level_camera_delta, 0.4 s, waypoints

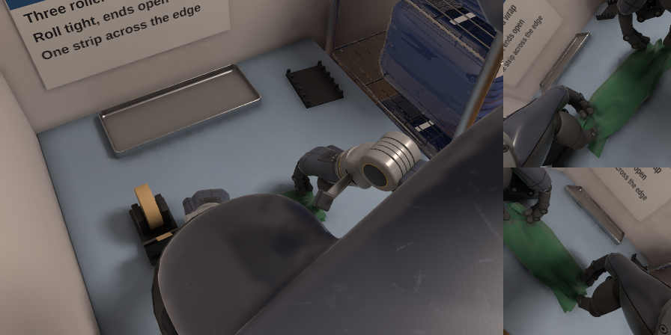R 90 767 543, -3 100 4, -64 -5 77, 23, tips 15 28 124, 23 66 125, 6 66 125, -10 40 66, -21 39 60. L -86 767 466, -9 100 4, 13 5 -99, 23, tips 15 -28 124, 24 -65 125, 7 -66 125, -10 -40 66, -21 -39 59. Base. Camera 1643, -3 78 62, 100 3 0

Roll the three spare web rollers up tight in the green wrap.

R503472486504500504491t500504500i500496500m500495500r500501500l500500500 L509468493501500497501t500500499i501500500m500500500r500500500l500500500 B500500500
